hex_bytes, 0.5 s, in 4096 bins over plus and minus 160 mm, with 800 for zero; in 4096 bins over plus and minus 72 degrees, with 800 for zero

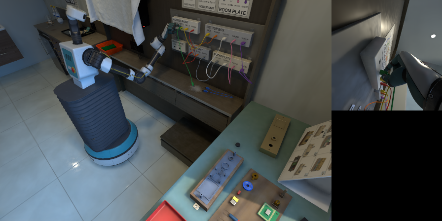R 67 474 1401, 98 -4 -21, -3 -100 4, 0, tips 16 37 123, 16 57 126, 7 45 63, -10 43 56, -22 42 51. Base. Camera 1643, -5 68 73, 100 7 0

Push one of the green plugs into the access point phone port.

800800800800800800FFF800800800800800800800800800800800800800800800800800800
